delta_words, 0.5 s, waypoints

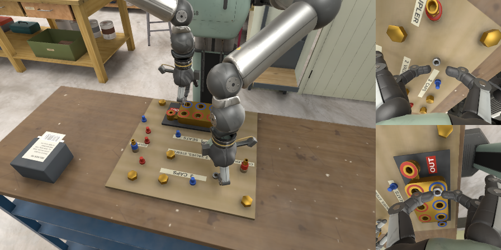R -22 537 675, 1 100 2, 26 -2 96, 13, tips 0 -18 129, 23 93 137, 0 13 130, -23 93 137. L 79 569 365, -1 100 2, 16 2 -99, 26, tips 0 23 129, 23 -103 129, 0 -21 130, -23 -103 129. Base. Camera 618, -1 71 70, 100 2 0

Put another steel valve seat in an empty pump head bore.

R right 10 down 15 near 4 tipaway 0 close 3t500501499i500500500m500498499r500500500 L left 5 down 29 away 6 tipaway 0t500500500i500500499m500500500r500500500 B500500500
